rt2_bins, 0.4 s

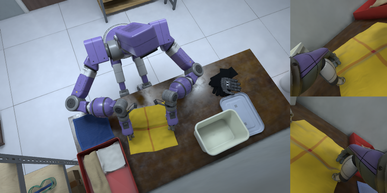R 539 -151 24, 3 0 -100, 100 -9 3, 42, tips 15 18 124, 24 75 126, 6 75 125, -10 40 65. L 568 96 22, 2 0 -100, -100 9 -2, 44, tips 15 -18 124, 24 -77 125, 6 -77 125, -10 -40 65. Base. Camera 768 -129 1200, -33 11 -94, 33 94 0

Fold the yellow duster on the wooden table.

0 125 129 123 128 128 126 154 128 128 128 128 128 128 128 128 128 128 128 128 128 127 124 128 128 126 146 128 134 129 128 128 128 128 128 128 128 128 131 128 128 128
